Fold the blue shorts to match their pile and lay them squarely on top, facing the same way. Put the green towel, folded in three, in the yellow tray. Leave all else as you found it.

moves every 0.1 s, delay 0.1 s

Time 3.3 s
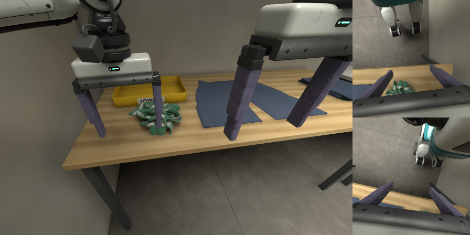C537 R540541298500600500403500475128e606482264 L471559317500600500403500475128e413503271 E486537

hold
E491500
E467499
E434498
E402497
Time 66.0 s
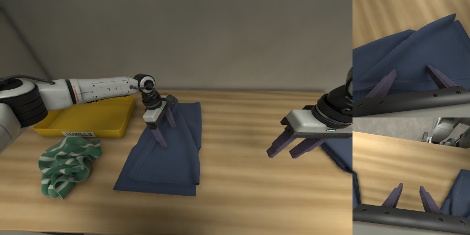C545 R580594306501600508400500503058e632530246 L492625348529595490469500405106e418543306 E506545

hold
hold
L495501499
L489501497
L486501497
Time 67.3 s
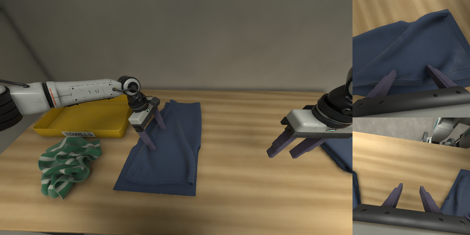C545 R580594306501600508400500503058e632530246 L480625345530595491469501405106e407543302 E506545

hold
L499501499
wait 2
L496502498
L492502497
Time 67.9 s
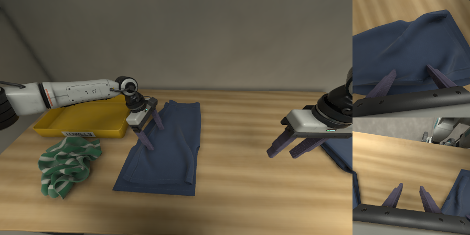C545 R580594306501600508400500503058e632530246 L478625345530595491469500405106e405543301 E506545

L491501497
L491501496
L491502496
L491502497
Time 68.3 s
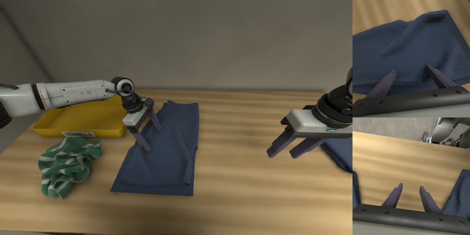C545 R580594306501600508400500503058e632530246 L475625343530595491469500405106e402542299 E506545

L491502497499500501500
L491502496
hold
hold
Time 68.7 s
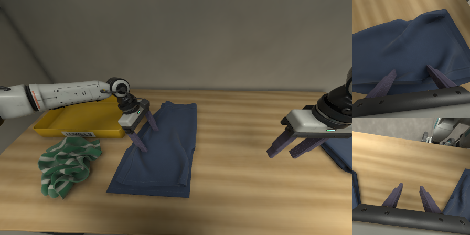C545 R580594306501600508400500503058e632530246 L471625342529595490469500405106e399542298 E506545

hold
hold
L499493497500500500495
L500484494500500501490
L501482489500499501490
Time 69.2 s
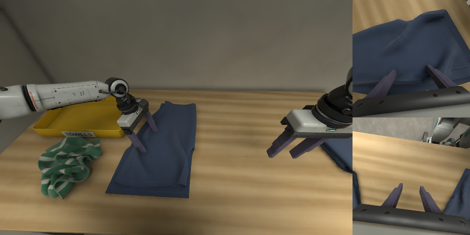C545 R580594306501600508400500503058e632530246 L471624341529595490469500405106e398542297 E506545

L500486482500498502472
L498493472500496503500
L497496465501496504472e484490489
L495498462501496504500e484491488
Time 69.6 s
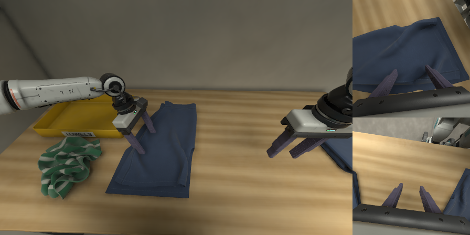C545 R580594306501600508400500503058e632530246 L471618333527596492473500404096e394538294 E506545

L495499462500496504465e485493488
L495503465500497503500e490496491
L495507470500498503500
L496512478
